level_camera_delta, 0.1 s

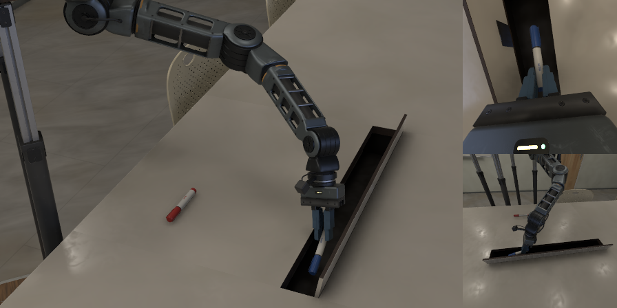R 170 1182 1444, 0 91 -42, -89 19 41, 16. Camera 1941, -2 55 84, 100 4 0

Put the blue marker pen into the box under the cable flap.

R503527495515497495484
